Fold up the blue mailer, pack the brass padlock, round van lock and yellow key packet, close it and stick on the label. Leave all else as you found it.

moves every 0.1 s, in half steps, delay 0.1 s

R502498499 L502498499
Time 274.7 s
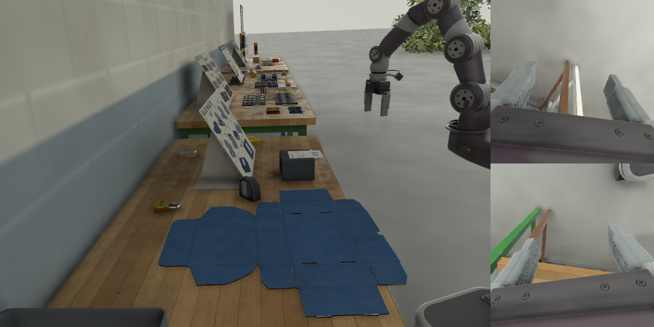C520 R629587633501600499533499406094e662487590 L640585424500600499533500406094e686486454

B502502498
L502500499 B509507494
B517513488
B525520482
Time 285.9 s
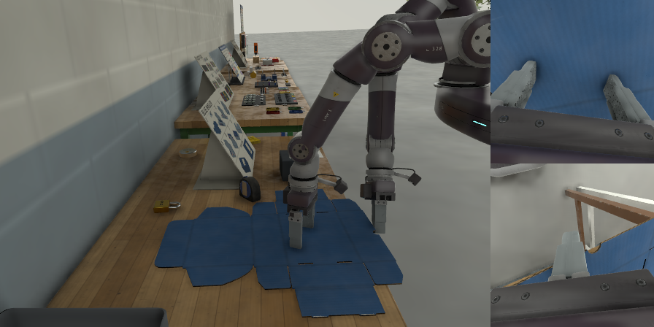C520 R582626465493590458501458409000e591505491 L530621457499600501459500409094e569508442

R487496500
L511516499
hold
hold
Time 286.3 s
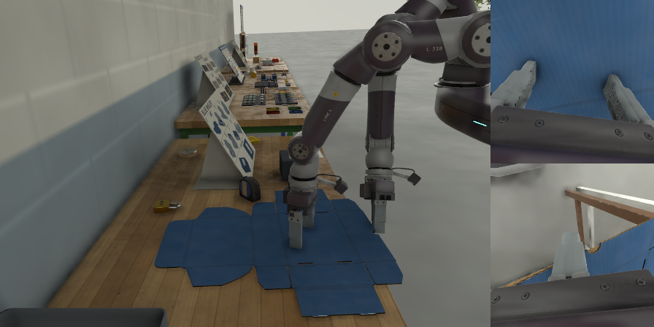C520 R582626465493590458501458409000e590505491 L530621457498600501459500409094e569508442

L511518499
R487496500 L511520499
R487496502 L510522497
R487494502
R487490502 L510524497
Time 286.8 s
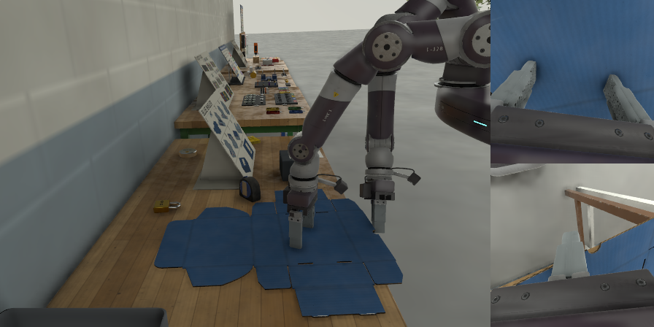C520 R582626465493590458501458409000e590504491 L530621457498600501459500409094e569508442

R487484500
R487480500
R487476500
R485472501
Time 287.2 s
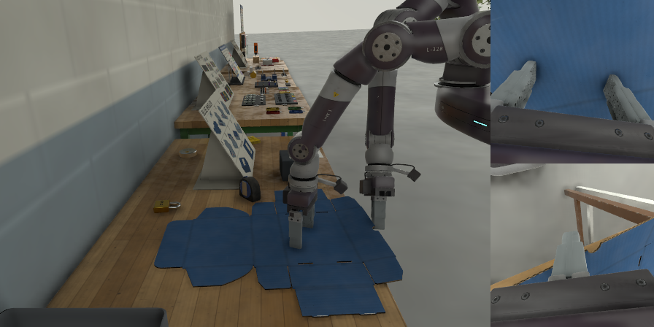C520 R581622465493590458501458409000e591501492 L530621457498600501459500409094e569508442

R484470499
R479468499495502504500
R474464497492502506500
R464460495491502509500
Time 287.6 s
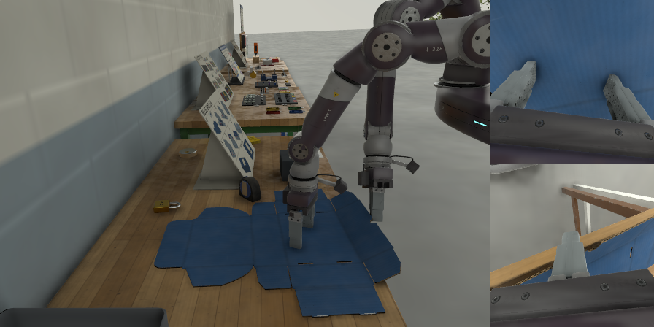C520 R579615465491589455501455411000e591495493 L530621457498600501459500409094e569508442

R454460496491504509500
R441462497492504506500
R433470499493502503500
R429482500496500500500
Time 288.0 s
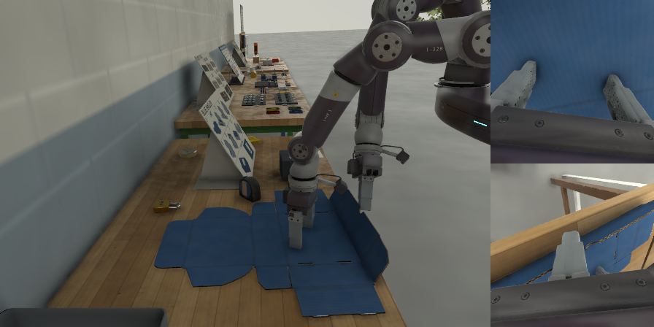C520 R568608465487586450502450413000e588490496 L530621457498600501459500409094e569508442

R429496505498498496500
R435512507497498495500
R443524505497498495500
R456530505500498496500
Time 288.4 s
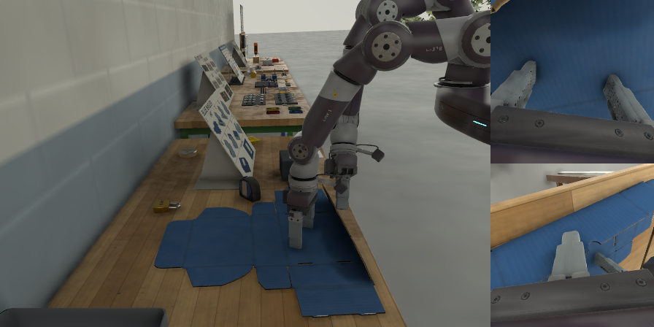C520 R556609466491585449501448414000e581492498 L530621457498600501459500409094e569508442

R469530504
R480528505500500500500
R483526506500500500500
R485526505
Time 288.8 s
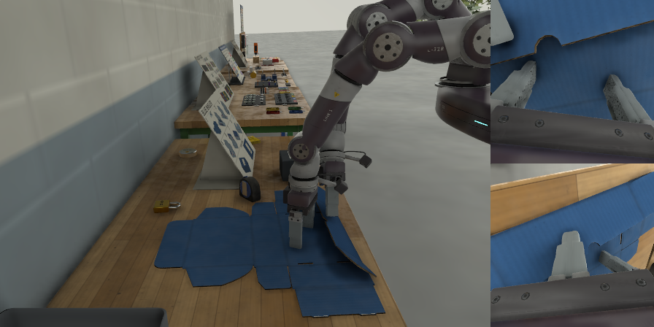C520 R552614466494585447502447415000e576499499 L530621457498600501459500409094e569509442

hold
hold
hold
hold
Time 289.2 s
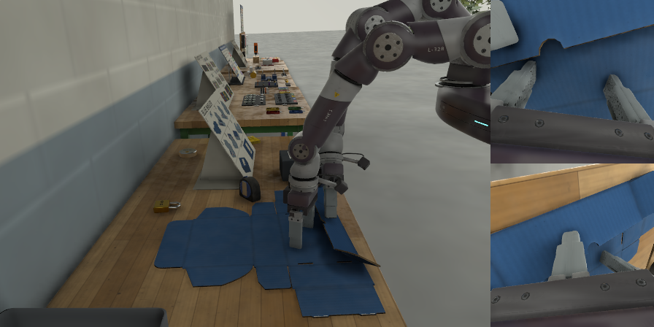C520 R551615466494584446502446416000e575501500 L530621457498600501459500409094e569509442

hold
hold
hold
hold
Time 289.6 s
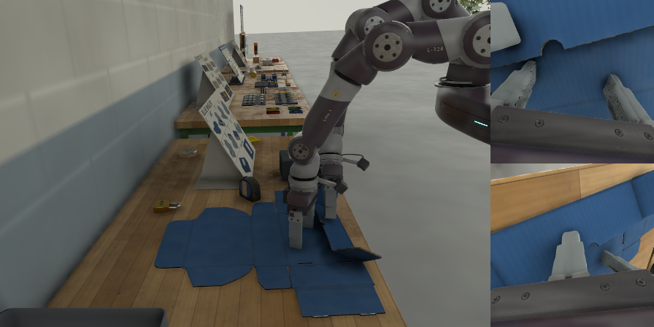C520 R550615466494584447502447415000e575501500 L530621457498600501459500409094e569508442

hold
hold
hold
hold
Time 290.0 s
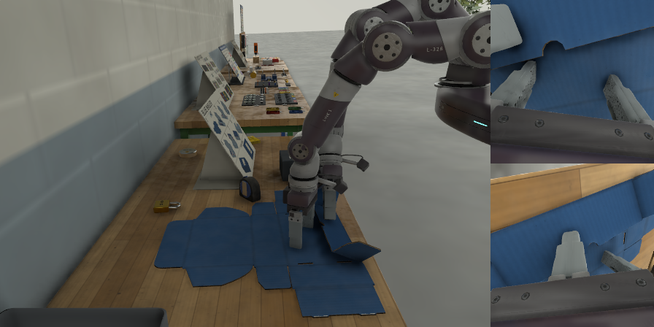C520 R550616466494585447502447415000e575501500 L530621457498600501459500409094e569508442

hold
hold
hold
hold
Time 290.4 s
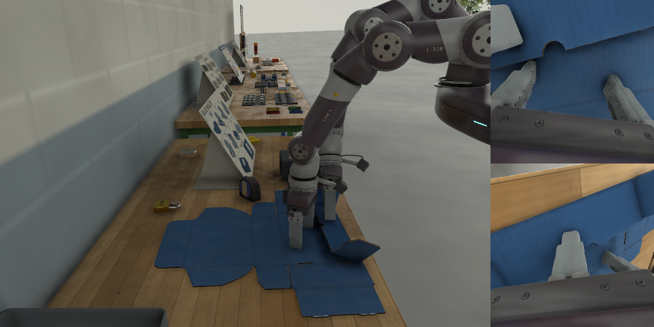C520 R550616466494585447502447415000e575501499 L530621457498600501459500409094e569508442

hold
hold
R511482504504502503500
R526458503506504504500
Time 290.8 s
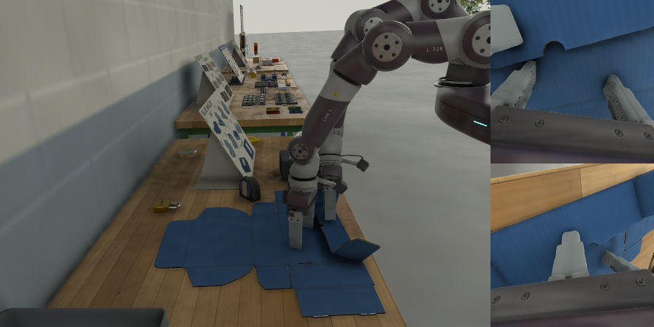C520 R551614466493585448502448415000e576499499 L530621457499600501459500409094e569508442

R538438515510502502500
R548426530513500500500
R555442551516500501500
R561466568519500502500
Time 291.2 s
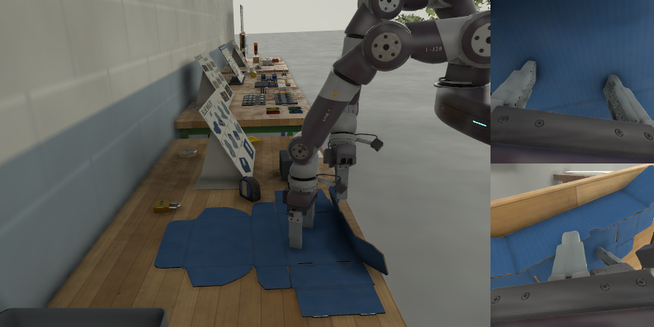C520 R559601471491589454502454411000e582486500 L530621457499600500459500409094e569508442

R566484582519502502500e544460532
R565500584520502504500e541478534
R551524573517502503500
R533548555514500502500
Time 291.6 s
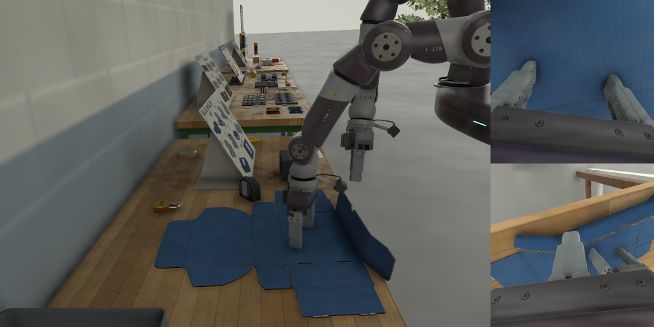C520 R572599489487593467502467406000e593477507 L530621457499600501459500409094e569508442

R509576533509500500500
R492590521
R476560525504500500500
R462518532
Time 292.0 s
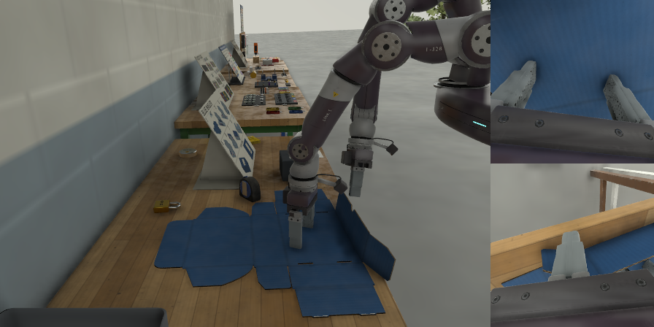C520 R572616497487595471502471404000e591493512 L530621457499600501459500409094e569508442

R452500530
R443500525502500499500
R434500510504498494500
R429498490504498489500
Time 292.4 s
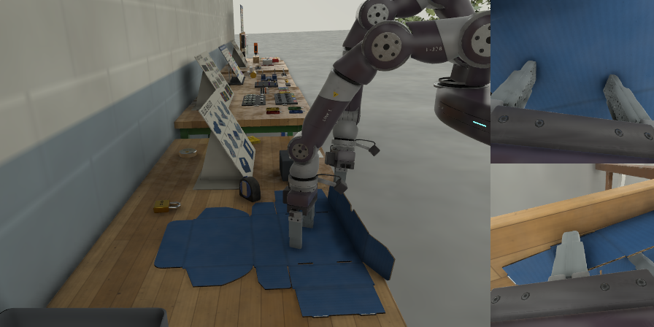C520 R561616502488595472502472404000e585493516 L530621457498600501459500409094e569508442

R434498465505498487500
R443498445505496487500
R460498430507496486500
R483498422507496483500
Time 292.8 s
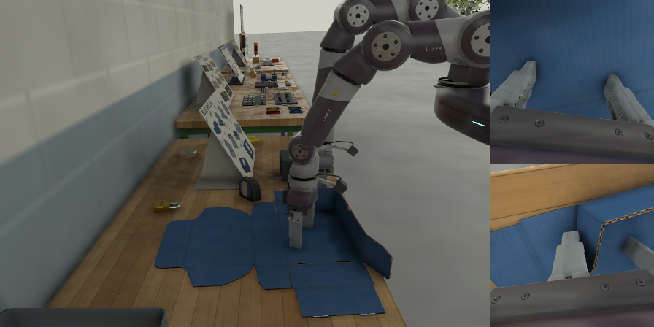C520 R549617491502597477502477403000e567494505 L530621457499600500459500409094e569508442

R506496424510496484500
R527496436509498487500
R529498458505500491500
R519498480502500495500
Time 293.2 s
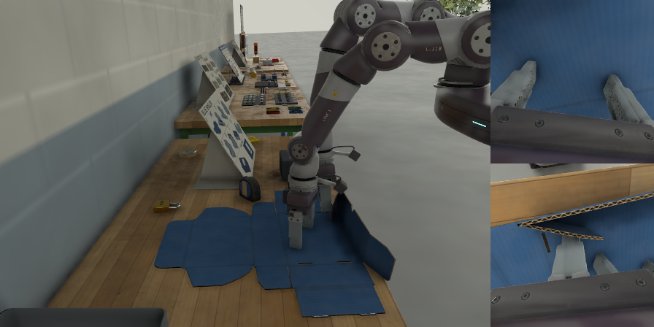C520 R552616478512598483502483401000e567494493 L530621457499600501459500409094e569508442

R494492505498500501500
R470478525495502507500
R467454542494502510500
R472432549494502510500
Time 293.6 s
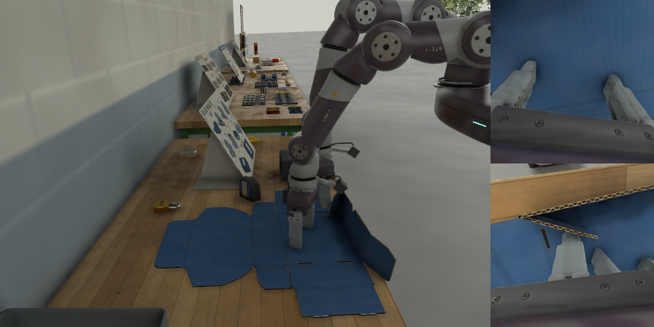C520 R548611482509598481502480402000e568489497 L530621457499600500459500409094e569508442

R475426545497502508500
R471434541503502505500
R449462551509500505500
R428492563513500505500
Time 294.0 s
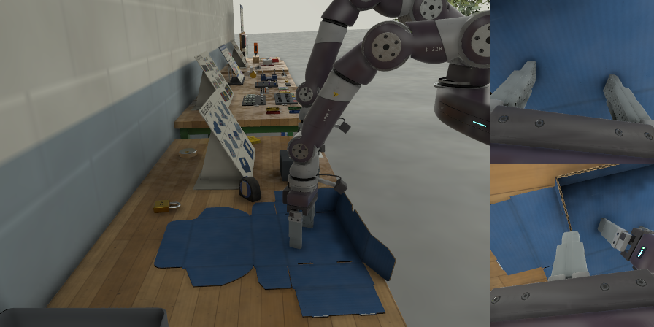C520 R542598491503598480502480402000e571480503 L530621457499600501459500409094e569508442

R420512565515502504500
R422524559515502504500
R424542550517500503500
R429558541517500503500
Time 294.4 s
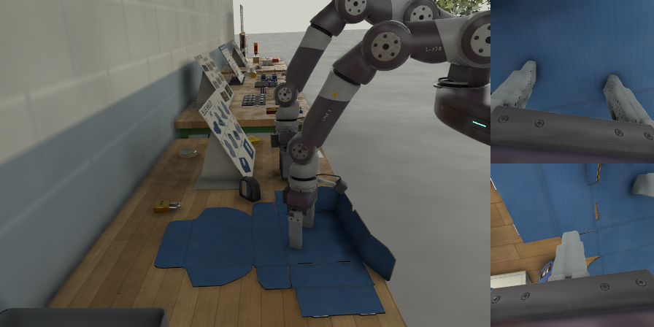C520 R525601504501600491502491400000e567487508 L530621457499600500459500409094e569508442

R441568530514500502500
R458572522511500504500
R478568515506500504500
R493556508
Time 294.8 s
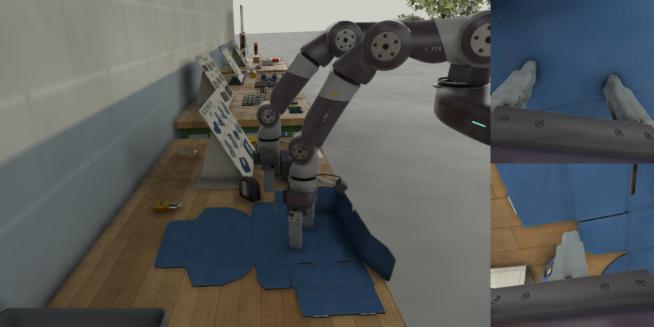C520 R514618511501600500502500400000e562511509 L530621457499600500459500409094e569508442

R499538503
R502524499
R501512497
hold
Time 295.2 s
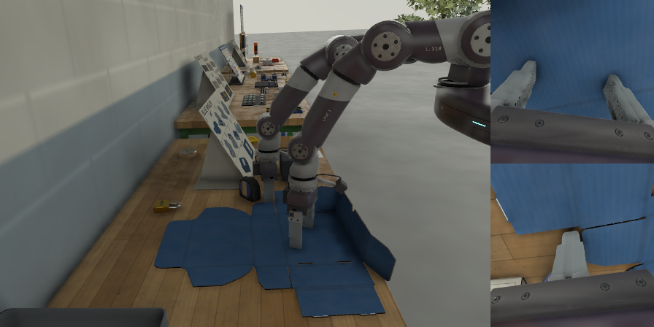C520 R514623511500600500502500400000e562516510 L530621457499600501459500409094e569508442

hold
R499506494 L510522497
R498504492 L508520498
R497502488500498500500
R496500487
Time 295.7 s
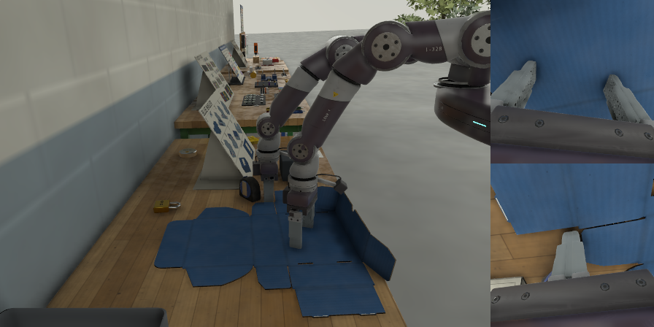C520 R513623511500600500502500400000e562517509 L530621457499600500459500409094e569508442

R497496490
R500490491498500501500
R499478489492500502500
R500468487484500503500
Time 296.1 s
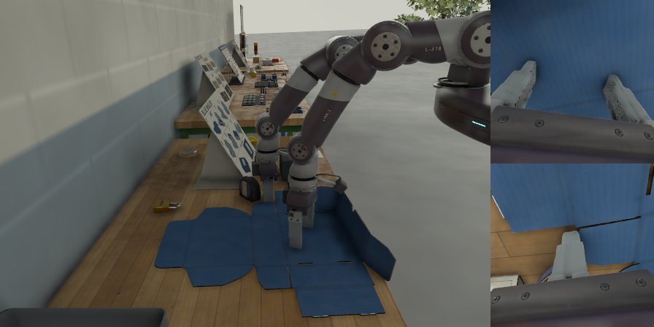C520 R513622510500600500503500400000e562514509 L530621457499600500459500409094e569508442

R500460482477500502500
R500456473472500502500
R501464455469500506500
R499474434468502507500
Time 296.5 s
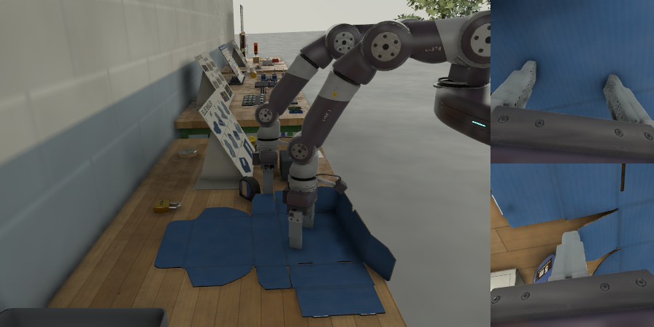C520 R513614507499599485503485401000e563508512 L530621457499600500459500409094e569508442

R497484419471502505500
R487484417475502508500
R485496418475502508500
R485512423475502508500
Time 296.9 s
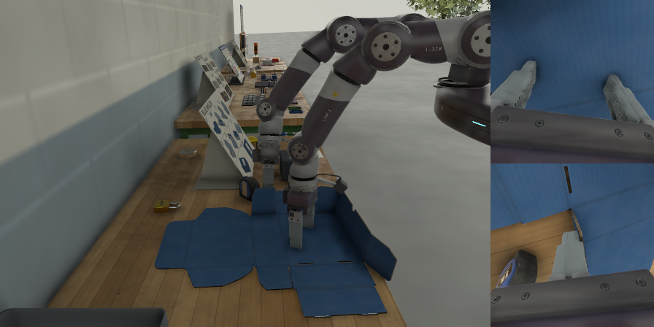C520 R511609489492593463503463407000e563506509 L530621457499600500459500409094e569508442

R486534434477504507500
R486546447478504506500
R493540466486502502500
R497526484
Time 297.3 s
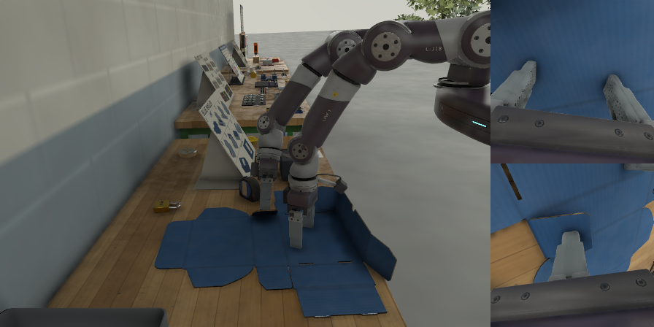C520 R509615477488586450502450413000e563515506 L530621457499600500459500409094e569508442

R499512494
hold
hold
R502482508504500500500 L505516497
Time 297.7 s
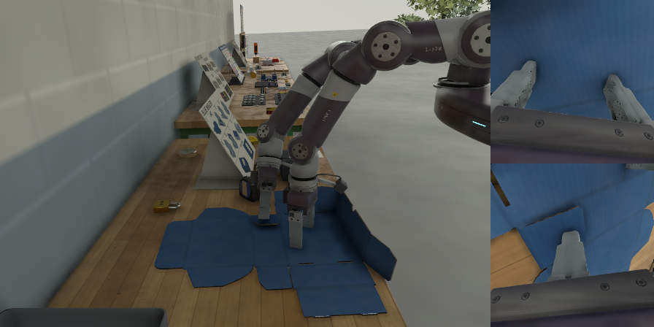C520 R508619475488585448502448415000e563520506 L530621457499600500459500409094e569508442

R502462519509500500500 L505510497
R507456532513498498500 L505506497
R513460545515498495500 L505494497
R514466558519498493500 L505460496
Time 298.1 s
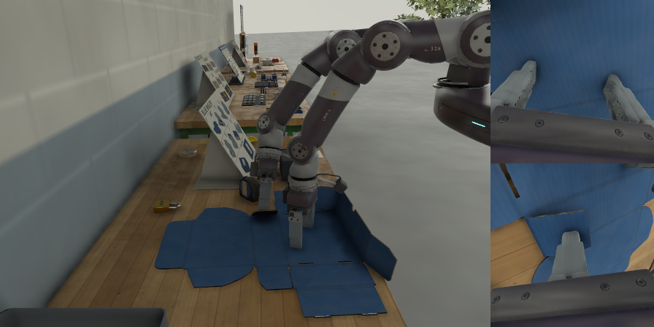C520 R509612481489588454503454411000e563508508 L530621457499600500459500409094e569507442

R518466560525496492510 L506424490503498501474
R523448540533496495507 L519424466508486498500
R530434508536496496519 L530444442513474496463
R541456465531492496500 L534456424517468494500
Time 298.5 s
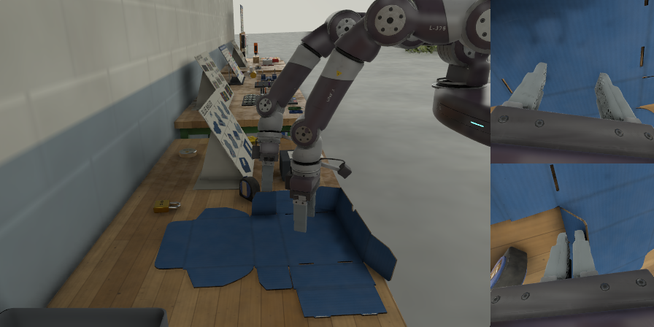C520 R512604491493595469503470405008e564498508 L532609454499600503463502407068e570494439

R550488432527486496540 L538464418520464495471
R554504419522484496525 L541468418520464495500
R556508418520484495531 L547468422517466494490
R551516427517486494500 L559476438514474498500
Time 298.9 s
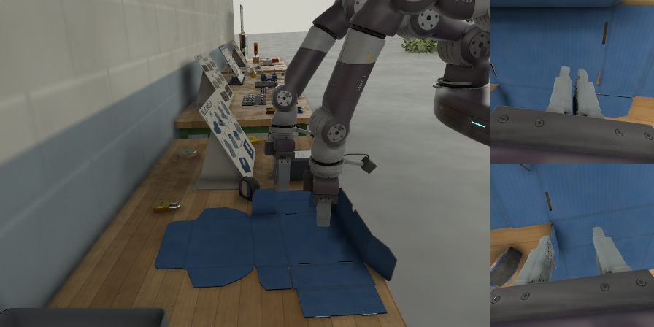C520 R523599476497600491512491401069e569488489 L541600435499598519492519402000e572480419

R544528439515488495507 L571484455511482504500
R529542455508492498500 L586490470506490508500
R518556469502496499508 L598496482504494509500
R512564479 L601500489503498510500
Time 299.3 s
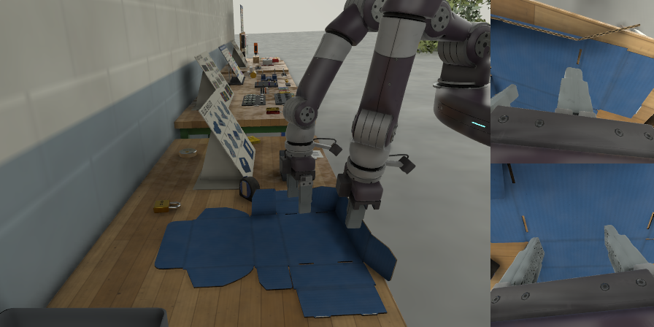C520 R531605465500600500520500402084e571492480 L554597426494596526503526404000e579475411

R509566482 L597506489503498510500
R506556488 L571528491503498505500
R503542492e498526501 L542554491502500504500e519552489
R498530496 L513576489
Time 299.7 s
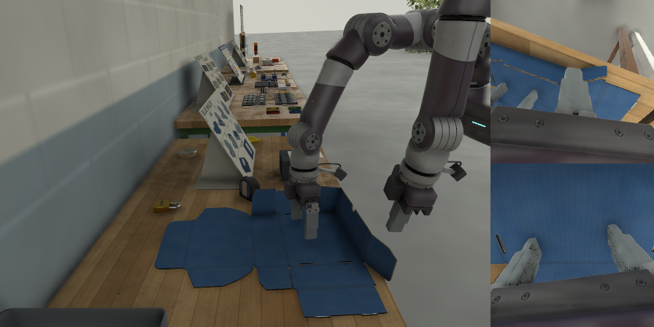C520 R533619461501600501520501402092e570505476 L573600423486595528503529404000e597478408

R500522500 L492584488
R501514502 L477554480
L463516469497498499500
L451500466
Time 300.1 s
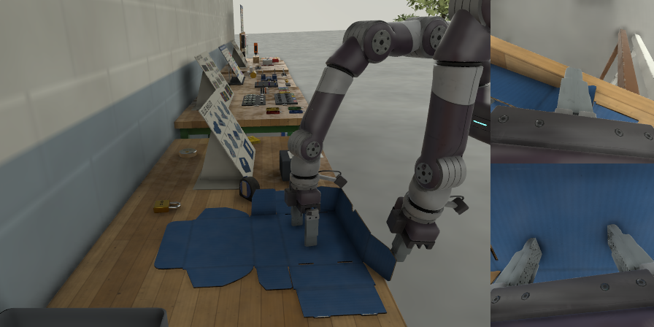C520 R533622460500600500520500402092e569508475 L572615420485595529502529404000e593492405

L443500474497500499500
L433500490497502495500
L427498506497504490500
L432498530496504487500
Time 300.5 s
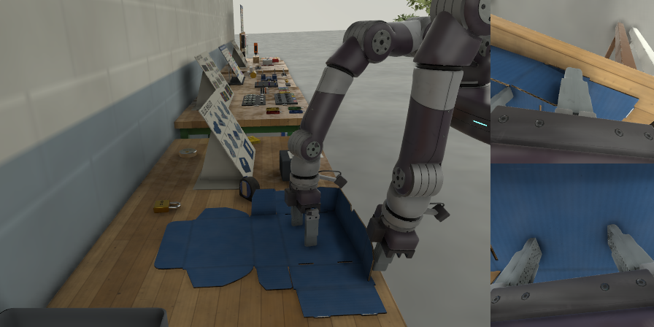C520 R533622460500600500520500402092e569508476 L560615414488595527503528404000e582493401

L440498551493504486500
L457498567492504484500
L476496576492504484500
L504496573490502485500
